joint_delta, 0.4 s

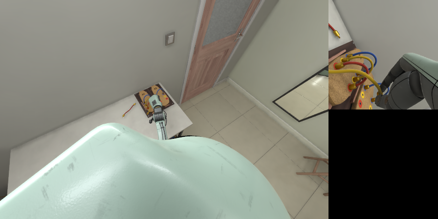R joints -54 -5 104 -4 -32 -30, 430 445 942, 61 21 -76, 15 92 37, 1, tips 19 42 149, 22 69 150, 8 54 76, -14 52 67. Torso joints 758. Base. Head 43 60. Camera 79 45 1721, 37 34 -87, 68 -74 0

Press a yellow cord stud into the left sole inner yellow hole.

R447529549397331625499t502519494i503481493m500500500r500500500 B500500500
